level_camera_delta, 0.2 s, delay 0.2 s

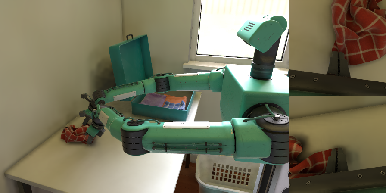R -352 666 1147, -51 85 15, 28 0 96, 2. L -282 666 960, -43 89 15, 33 0 95, 2. Base. Camera 1443, 0 40 92, 100 -1 0

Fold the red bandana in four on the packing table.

R517464500500500499502 L510465492500500499502
